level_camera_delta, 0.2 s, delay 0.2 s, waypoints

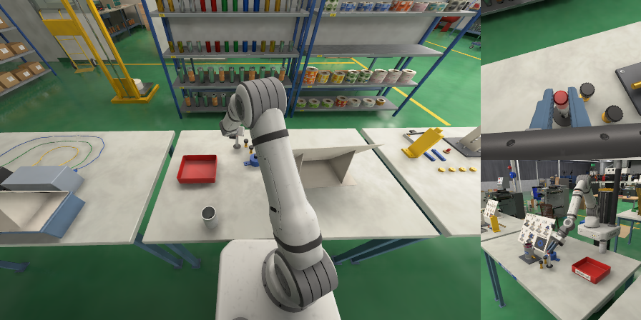R -21 597 743, 15 69 71, 98 0 -21, 18. Base. Head 0 49. Camera 1604, 0 75 66, 100 0 0

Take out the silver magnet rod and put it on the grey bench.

R499509499500499500482 B500500500 E498497
